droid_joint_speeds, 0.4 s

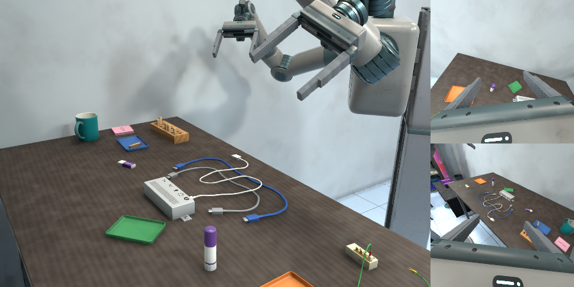R joints 61 27 -27 108 -79 89 -19, 560 -35 1118, -5 85 -53, 100 3 -5, 128. L joints 135 13 68 134 105 89 -88, 261 701 1205, 61 56 -55, 79 -46 41, 120. Torso joints 649. Camera 129 1504 1369, 29 -89 -36, -95 -31 0

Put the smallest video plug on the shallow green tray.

[0.00, 0.00, 0.00, 0.01, 0.00, 0.00, 0.00, 0.00, -0.38, -0.02, 0.56, 0.26, 0.55, -0.04, -0.30, 0.17, 0.001]
